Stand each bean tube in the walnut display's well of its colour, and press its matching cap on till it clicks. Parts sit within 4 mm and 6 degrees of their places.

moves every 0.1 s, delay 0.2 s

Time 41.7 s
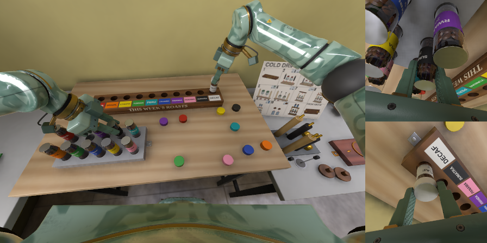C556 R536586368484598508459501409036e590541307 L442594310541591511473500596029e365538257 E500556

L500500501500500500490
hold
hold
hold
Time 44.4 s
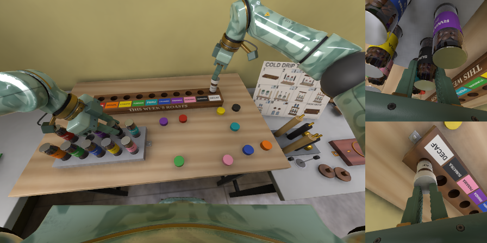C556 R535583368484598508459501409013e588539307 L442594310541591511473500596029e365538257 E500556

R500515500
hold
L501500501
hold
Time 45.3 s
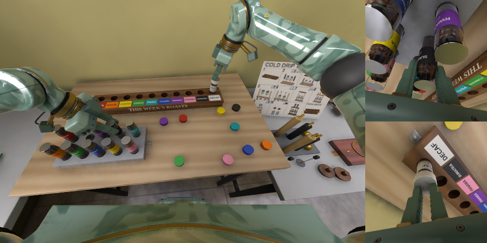C556 R535583368484598507459500409016e588539307 L442590310541591511473500596029e365537256 E500556

R514489490 L520476524e513489534
R520493486 L529486532e520491544
R524502485 L537495535
R525510483 L541498534
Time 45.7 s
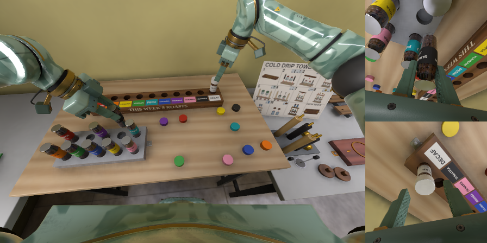C556 R540579364485598508459501409054e595537305 L450580320541591511473501596029e370534270 E500556

R525520482 L542501532
R524526483 L543502531
R524529484 L544503530
R524529484 L545502529
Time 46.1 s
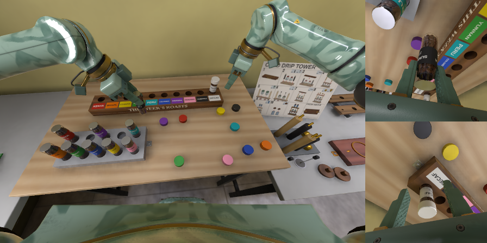C556 R551587357484598508459501409054e606542298 L468581334541591510474501596029e384533289 E500556

R523527485 L546501529
R520525486 L546502528
R515519489 L546502528
R511513492 L546502528
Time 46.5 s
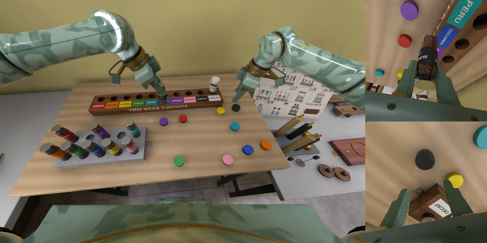C556 R560599351484598508459500409054e614548290 L487582346540591510474501596029e402533303 E500556

R506506495 L546502527
R502502498 L546502526
L546502526
L544503525
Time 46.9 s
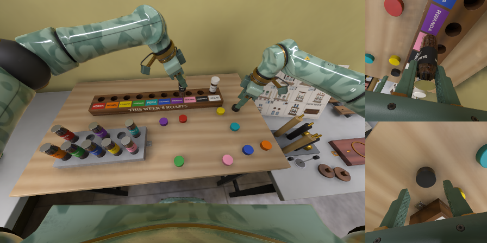C556 R563602349484598508459500409054e616549287 L507582357540591510474501596029e424534311 E500556

L535503520
L525503514
L512502508
hold
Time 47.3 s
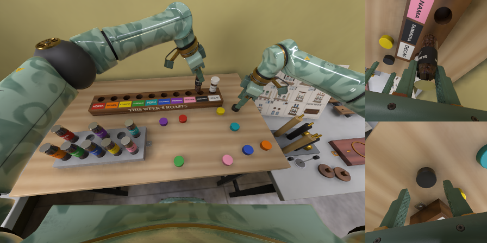C556 R563603349484598507459500409054e616549287 L522584366541591510473501596029e445536312 E500556

hold
hold
R499507499 L502507498
R499514498 L504513498e502504500
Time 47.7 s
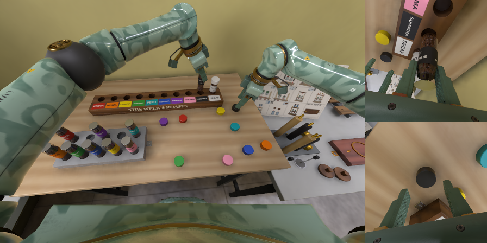C556 R563603349484598507459500409054e616549287 L523584367541591511473500596029e447536312 E500556

R499518498 L503516498
R500516499 L500515500
R500512500 L499513500
R500508500500500500470 L499512499
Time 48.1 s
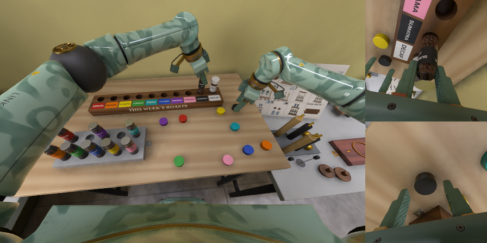C556 R563609348484599507459500409054e616552287 L524590366541591511473500596029e447538312 E500556

R500504499 L500510499
L500508500501500500520
L500505500
hold
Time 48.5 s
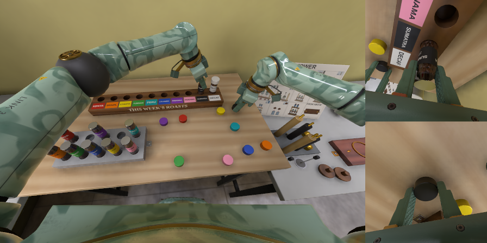C556 R563611349484598508459500409036e616553287 L524594366541591511473500596030e447541312 E500556

hold
hold
hold
R497496500500500501500 L500489499
R494490501 L499478498
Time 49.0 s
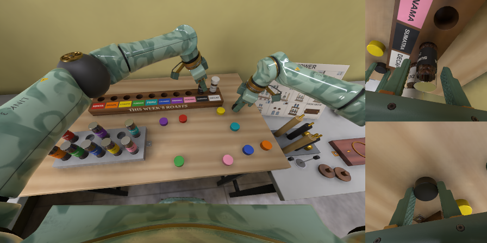C556 R563611349484598508459500409036e616553287 L524595366541591512473500596049e447542312 E500556

R491482503500500501500 L496470495500501500500
R488476504501500501500 L492468490500502500500
R485471505501500502500 L484476481499504500500
R483468506501500503500e494485510 L475487471499506500500e459489499
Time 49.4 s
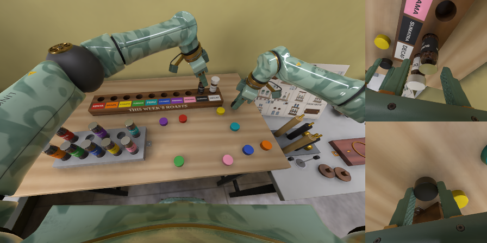C556 R560605350483598508459500409036e614551289 L523584364541591511474499597049e443536312 E500556

R483467506 L468495464500507500500
R484467506501500502500 L465499459500508500500
R483467506501500502500 L464500458499509500500
R484469506501500503500 L464501458499509501500
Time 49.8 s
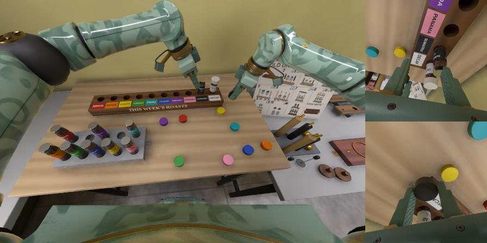C556 R553591353480597509459500409036e611545293 L511580350542590508484499599049e424533311 E500556

R483474507501500503500 L464501458499509501500
R482479507502500503500 L464501458499509500500
R476485509502500503500 L464501458499509500500
R471491511502500503500 L463501457499509501500
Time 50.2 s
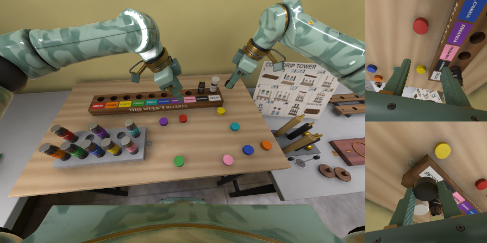C556 R545580356476596511459500409036e607540297 L495580333543590503496499600049e404533304 E500556

R468495513502500504500 L463501458499509501500
R467497514503500505500 L464501458499509500500
R469501512503500505500 L464501458499509500500
R472504510502500504500 L464501458499509500500
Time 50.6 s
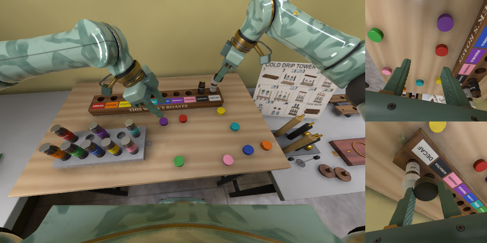C556 R532577361470595513459500409036e598541303 L480580316542590497508499600049e388534293 E500556

R479504508501500503500 L465501458499509501500
R486503505501500502500 L466501460499508501500
R494502502 L473502468499507500500
L481503477499505500500
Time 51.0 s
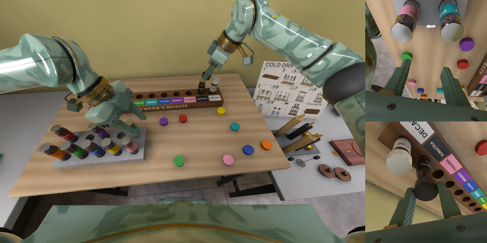C556 R523579365466593515459499409036e591543306 L465581299541591492520499598049e374535277 E500556

L490502488
hold
hold
hold
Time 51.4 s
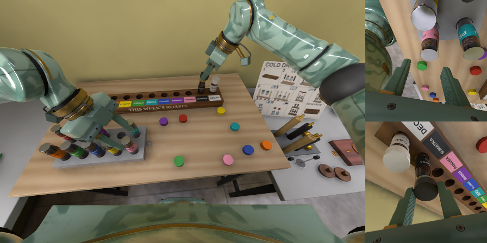C556 R522579365466593515459500409036e591543306 L459581293541591490524500597049e370536270 E500556

R500506500 L498510500
R500512502 L497520501
R498511503 L497525501
R496505503500500499500 L499524501
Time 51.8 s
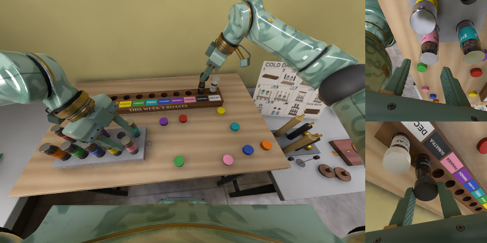C556 R523582365466593515459499409036e591545306 L459586293541591490525500597049e370538270 E500556

R496502501498500495500 L500518500
R498503500496500490500 L500511499500500500472
R500506499495500487500 L499505499
R501508499495500488500 L500502499
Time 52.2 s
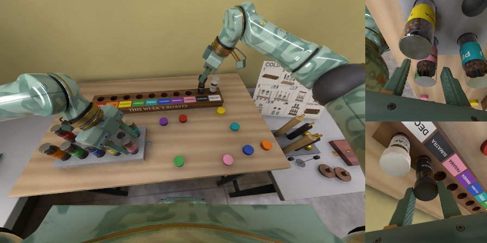C556 R521584366472595512459500409036e586543308 L459594294541591489525500597039e370541269 E500556

R501510499497500492500 L500501500
R501510499
R501509499
R501508500499500500500
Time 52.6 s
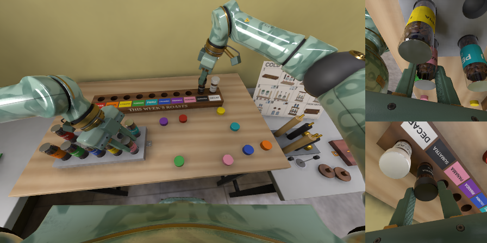C556 R522587366484598508459501409036e580540310 L459594294541590489525500597029e370541270 E500556

hold
hold
R500502500
R500499500499500500518
R500498500500500500500
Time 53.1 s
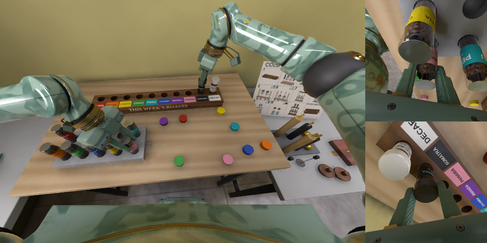C556 R522587366484598508459500409035e580540310 L459594294541590489525500597029e370541270 E500556

hold
hold
R500498500
R498490501
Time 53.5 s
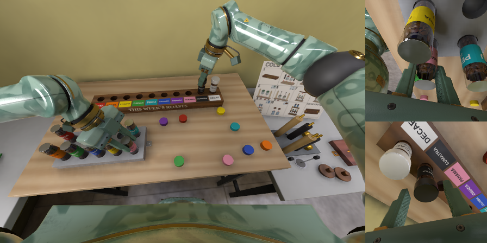C556 R521586366484598507459500409053e580540310 L458594294541590489525500597029e370541269 E500556

R495482501
R495485501
R498494500
hold
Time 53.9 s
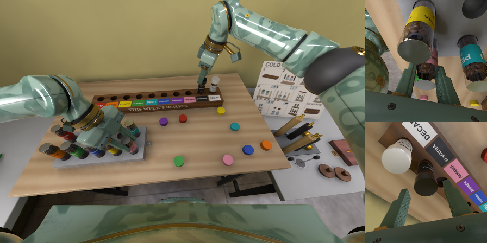C556 R520582367484598508459500409053e578537310 L459594294541590489525500597029e370541269 E500556

R501500500500500500460
hold
hold
hold
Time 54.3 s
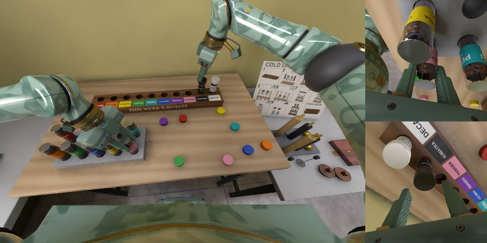C556 R520581367484598507459500409019e578536310 L458594294541590489525500597029e370541269 E500556

R500500499
R499503499
R500506500
R500509500
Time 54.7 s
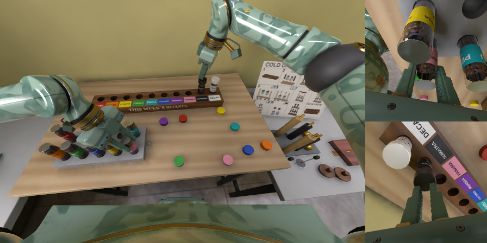C556 R520582367484598507459500409013e579537310 L458594294541590489525500597029e370541269 E500556

R500510500
R500512499
R500515499
R500516499
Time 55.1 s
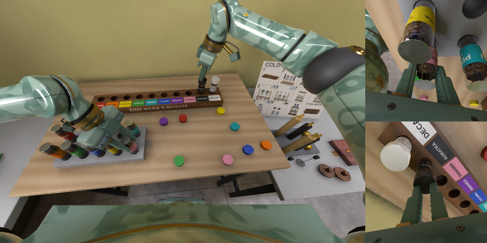C556 R520584367484598508459501409013e579538311 L458594294541590490525500597029e370542270 E500556

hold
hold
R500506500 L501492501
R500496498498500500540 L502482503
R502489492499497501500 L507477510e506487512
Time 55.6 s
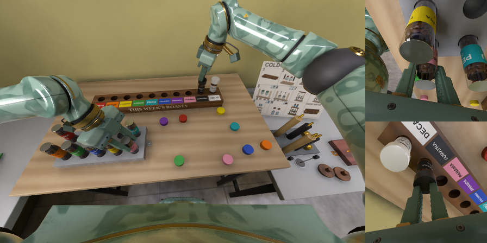C556 R520584367484598508459501409013e579538311 L458594294541590489525500597029e370541270 E500556

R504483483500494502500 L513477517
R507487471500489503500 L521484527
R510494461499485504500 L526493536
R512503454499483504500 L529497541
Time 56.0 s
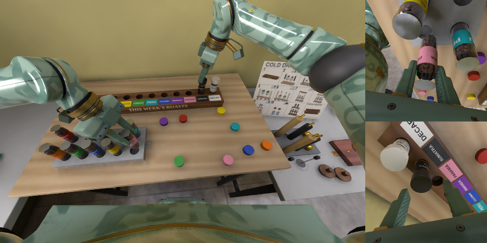C556 R521579362482598506464500407053e585536309 L462585299541591489525500597030e375537278 E500556

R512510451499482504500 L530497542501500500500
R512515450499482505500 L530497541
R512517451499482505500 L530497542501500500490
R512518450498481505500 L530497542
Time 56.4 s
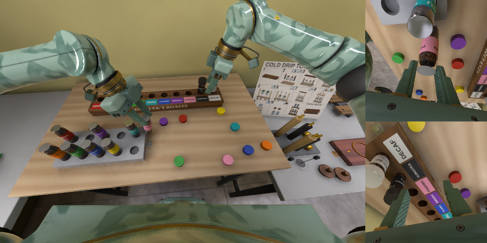C556 R526581343475597501489498401053e601542301 L475584316541591488525501597029e388537293 E500556

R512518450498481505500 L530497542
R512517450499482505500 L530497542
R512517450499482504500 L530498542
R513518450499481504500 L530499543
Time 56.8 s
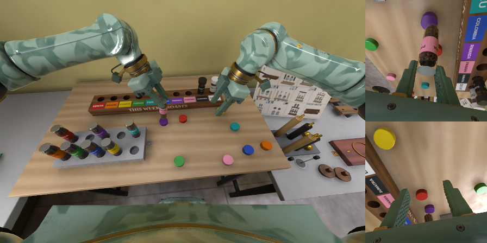C556 R531589322469595493515497401053e613548291 L488583334541591488526501597029e405537304 E500556

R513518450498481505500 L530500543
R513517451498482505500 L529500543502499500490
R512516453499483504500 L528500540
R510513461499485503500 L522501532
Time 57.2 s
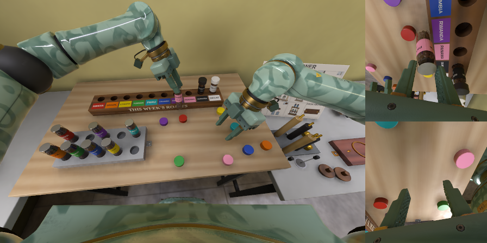C556 R536596301466592483541498409053e622551280 L500582351540591487526502597030e426537311 E500556

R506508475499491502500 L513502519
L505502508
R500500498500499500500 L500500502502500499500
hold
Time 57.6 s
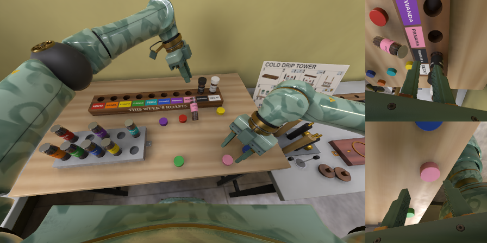C556 R540601288466591476556500417053e626552273 L508583362540591488525502597020e441537312 E500556

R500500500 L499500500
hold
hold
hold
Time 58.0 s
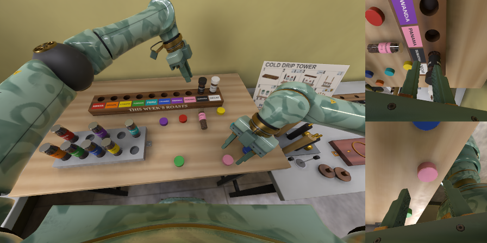C556 R540601288466591476557500418053e626552273 L508583363541591489525500597020e440537312 E500556

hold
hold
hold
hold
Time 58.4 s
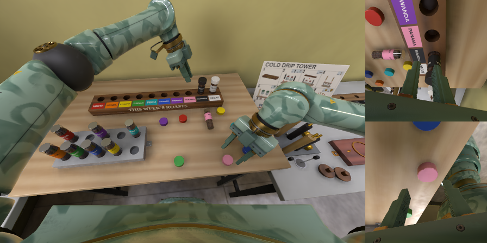C556 R540601288466591476557500418053e626552273 L508583363541591489525500597020e440537312 E500556

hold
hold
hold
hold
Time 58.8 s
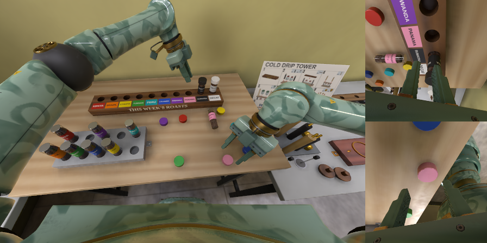C556 R540601288466591476557500418053e626552273 L508583363541591489525500597020e440537312 E500556

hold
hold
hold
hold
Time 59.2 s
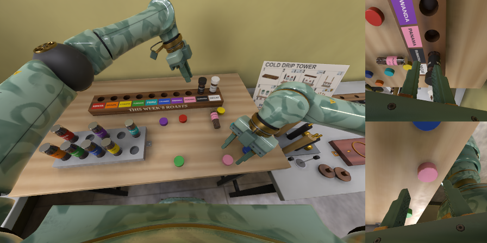C556 R540601288466591476557500418053e626552273 L508583363541591489525500597020e440537312 E500556

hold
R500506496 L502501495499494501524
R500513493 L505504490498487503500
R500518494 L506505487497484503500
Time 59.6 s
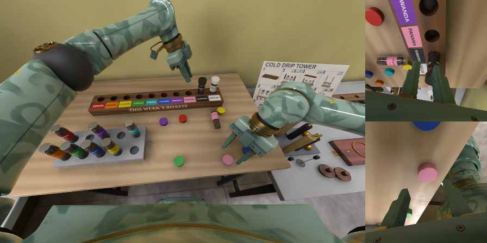C556 R540601288466591476557500418053e626553273 L508583363541591490524500597020e439537312 E500556

R500518497 L506505487497483503500
R500515499 L506505488497483503500
R500510500500500500471 L506505488497483504500
L507505487497484504500
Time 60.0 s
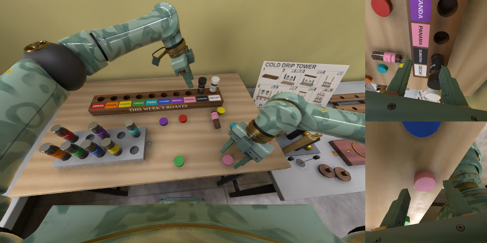C556 R540608286466591476557500418053e626556272 L511586358538592496501505600044e435536312 E500556

L507505487497484503500
L507505488497483503500
L506506488496483503500
L507505487496483503500
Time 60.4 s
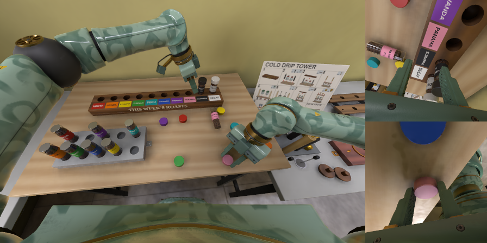C556 R540610286466591476557500418036e626556272 L514588353534594501476508597044e434533312 E500556

R500499500 L507505487497483503500e507488500
R502493506500502500500 L507505488497483504500
R505487514500504501500 L507505488497483504500
R510483528500507502500 L507505488497483503500
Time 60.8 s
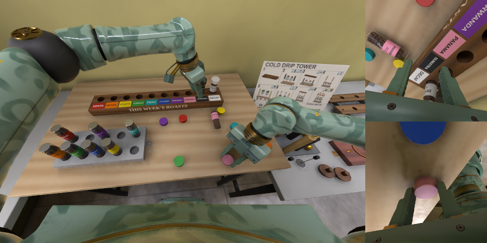C556 R540610286466591476557500418036e626556272 L517591348528596504452511587044e437529312 E500556

R513482539499509503500 L507505488497483503500
R514482546499511504500 L508505487497484504500
R513483548499512504500 L508505488497483504500
R512482549500512504500 L509505488497483503500
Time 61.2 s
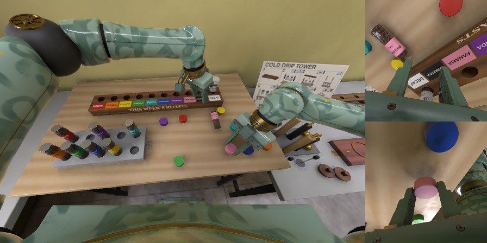C556 R545603300460589479547500412036e627552271 L520593343522597506431511572044e442526312 E500556

R510482549500512504500 L508505489497483503500
R508482549500512503500 L508505489497483503500
R507482549500512503500 L509505489497483503500
R505482550500512504500 L510505489497483503500
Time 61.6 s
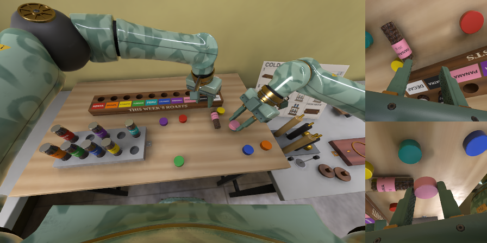C556 R550596321452586486531501405036e625551276 L523596338515599507415510552044e449523311 E500556

R504482550499512504500 L510504490497484504500
R502482551499513503500 L511505490497484504500
R501482551500513503500 L511505491497483503500
R499483550500512503500 L511505493497483503500
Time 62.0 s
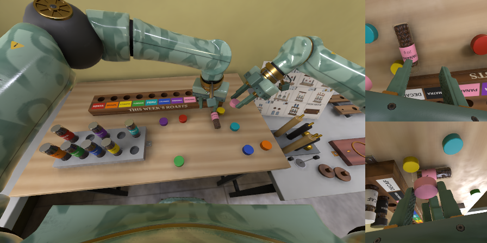C556 R552588342445583493514501401036e618549285 L528598333508600505404506529044e458521309 E500556

R498483547500511503500 L512504494497483503500
R497487538500509502500 L513504495497484503500e521510495
R498491527501507501500 L512504497497486503500e517515496
R498495514501504501500 L507503498498491502500e512512498
